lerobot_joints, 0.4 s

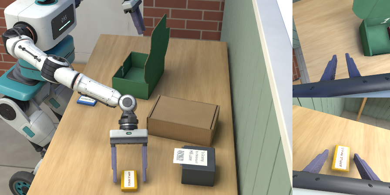R joints 94 33 -122 37 -111 64 -95, 681 -590 799, 27 -67 -69, -93 -37 0, 88. L joints 125 66 -102 126 -84 88 -119, 422 267 922, 34 0 -94, 1 -100 0, 30. Torso joints 213. Base. Camera 1068 -1587 1869, -26 78 -57, 95 32 1
{"right_j1.pos": 93.9, "right_j2.pos": 33.1, "right_j3.pos": -122.1, "right_j4.pos": 36.8, "right_j5.pos": -111.3, "right_j6.pos": 63.7, "right_j7.pos": -94.9, "right_grip.pos": 69, "left_j1.pos": 124.7, "left_j2.pos": 65.7, "left_j3.pos": -101.9, "left_j4.pos": 126.4, "left_j5.pos": -84.5, "left_j6.pos": 87.8, "left_j7.pos": -119.4, "left_grip.pos": 23, "t1.pos": 213.4, "forward.pos": 0.0, "left.pos": 0.0, "turn_left.pos": 0.0}

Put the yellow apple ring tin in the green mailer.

{"right_j1.pos": 93.7, "right_j2.pos": 32.7, "right_j3.pos": -121.7, "right_j4.pos": 35.7, "right_j5.pos": -110.8, "right_j6.pos": 63.8, "right_j7.pos": -95.3, "right_grip.pos": 65, "left_j1.pos": 124.7, "left_j2.pos": 65.7, "left_j3.pos": -101.9, "left_j4.pos": 126.4, "left_j5.pos": -84.5, "left_j6.pos": 87.8, "left_j7.pos": -119.3, "left_grip.pos": 23, "t1.pos": 213.3, "forward.pos": 0.2, "left.pos": -0.1, "turn_left.pos": 0.0}
